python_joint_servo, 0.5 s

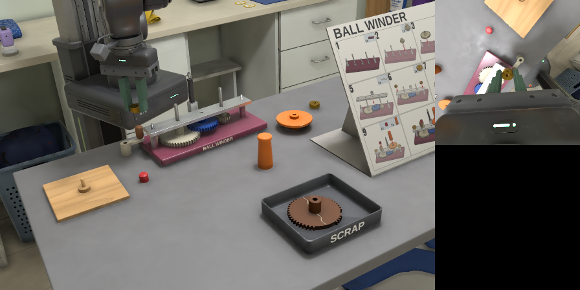R joints 31 30 92 0 57 -141, 416 -288 125, 0 -1 -100, -93 -35 0, 24. Torso joints 487. Camera 1176 -895 543, -58 65 -48, 77 63 -7
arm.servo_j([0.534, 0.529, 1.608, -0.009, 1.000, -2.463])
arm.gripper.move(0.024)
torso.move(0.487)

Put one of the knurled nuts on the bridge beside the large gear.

arm.servo_j([0.481, 0.534, 1.606, -0.001, 0.994, -2.893])
arm.gripper.move(0.000)
